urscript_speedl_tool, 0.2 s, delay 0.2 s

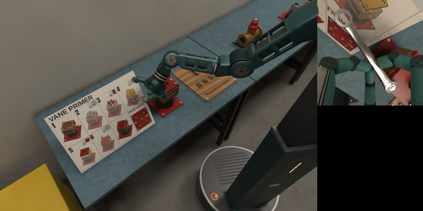R -51 797 680, -22 95 21, 58 -5 81, 7, tips 0 -8 135, 18 10 137, -7 4 136. Base. Camera 950, -2 78 62, 100 2 0

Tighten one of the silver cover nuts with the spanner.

speedl(in_tool([0.003, -0.018, 0.001, 0.00, 0.00, 0.00]), a=5)
rq_move(254)
set_thumb([0.000, 0.000, 0.000])
set_index([0.000, 0.000, 0.000])
set_middle([0.000, 0.000, 0.000])
set_base([0.000, 0.000, 0.00])
